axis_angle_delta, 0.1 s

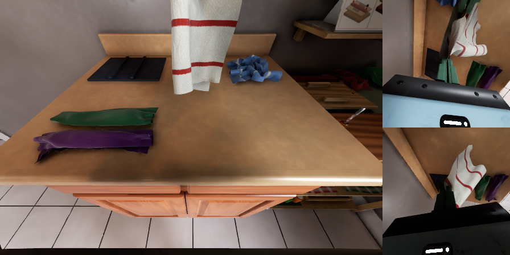R 591 -65 1193, 43 33 -84, -89 -1 -46, 2. L 593 53 1213, 48 -11 -87, -87 1 -49, 2. Base. Head 0 49. Camera 236 0 1157, 66 0 -75, 0 -100 0

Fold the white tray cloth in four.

right position: 0.2 0.0 0.0; rotation: -0.44 -0.87 -0.22 2.3; gripper: 0.5
left position: 0.1 -0.1 0.0; rotation: 0.78 -0.44 0.44 4.5; gripper: 0.0
base: 0.0 0.0 0.0
head: 0.1 0.0
